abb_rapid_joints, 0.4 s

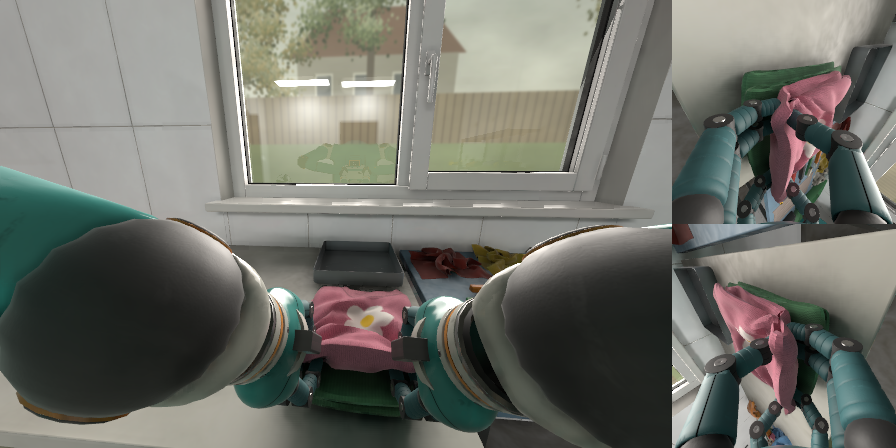R joints 68 43 -82 128 19 -85 -79, 427 -56 850, 65 13 -74, -75 1 -66, 2, tips 0 -9 143, 12 9 145, -12 10 145. L joints 73 45 -88 128 -160 82 105, 430 64 849, 66 -12 -74, 75 -1 66, 2, tips 0 9 143, 12 -11 145, -12 -10 145. Torso joints 478. Base. Head 5 15. Camera 201 8 1081, 96 9 -26, 9 -100 0
T_ROB_R: MoveAbsJ [67.7,43.3,-81.8,127.7,18.9,-84.9,-78.7], vmax, fine, tool0;
T_ROB_R: g_MoveTo 1.8;
T_ROB_R: Set_thumb [0.0,-9.0,142.9];
T_ROB_R: Set_index [11.5,9.4,144.6];
T_ROB_R: Set_middle [-11.5,10.3,145.1];
T_ROB_L: MoveAbsJ [73.3,45.0,-88.0,127.7,-159.9,82.3,105.4], vmax, fine, tool0;
T_ROB_L: g_MoveTo 2.1;
T_ROB_L: Set_thumb [0.0,8.8,143.1];
T_ROB_L: Set_index [11.5,-10.7,144.7];
T_ROB_L: Set_middle [-11.5,-10.2,144.9];
Set_torso [478.0];
Set_base [0.0,0.0,0.0];
Set_head [5.1,15.1];

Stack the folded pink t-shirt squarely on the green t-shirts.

T_ROB_R: MoveAbsJ [67.8,43.0,-81.4,128.5,21.4,-85.8,-78.7], vmax, fine, tool0;
T_ROB_R: g_MoveTo 0.0;
T_ROB_R: Set_thumb [0.0,10.7,131.8];
T_ROB_R: Set_index [11.5,-5.7,137.7];
T_ROB_R: Set_middle [-11.5,-5.6,138.0];
T_ROB_L: MoveAbsJ [73.0,45.5,-87.5,129.0,-157.9,82.4,105.3], vmax, fine, tool0;
T_ROB_L: g_MoveTo 0.0;
T_ROB_L: Set_thumb [0.0,-10.3,132.5];
T_ROB_L: Set_index [11.5,5.4,137.3];
T_ROB_L: Set_middle [-11.5,5.1,138.2];
Set_base [0.0,0.2,0.0];
Set_head [5.1,15.2];
